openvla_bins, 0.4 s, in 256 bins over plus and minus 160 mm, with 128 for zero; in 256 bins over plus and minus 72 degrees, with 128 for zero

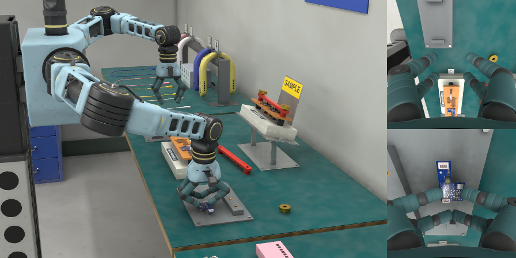R 23 198 1392, -2 91 40, -97 9 -25, 21, tips 19 -18 109, 19 19 109, -19 6 107, -19 -5 107. L -87 -106 1872, 0 95 31, 97 -7 22, 42, tips 19 29 131, 19 -29 131, -19 -29 131, -19 29 131. Base. Camera 1436, 0 -95 -31

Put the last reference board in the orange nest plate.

122 72 143 128 128 128 14 128 128 128 128 128 128 128 128 128 128 128 128 128 128 128 128 128 128 97 128 128 128 128 128 128 128 128 128 128 128 128 128 128 128
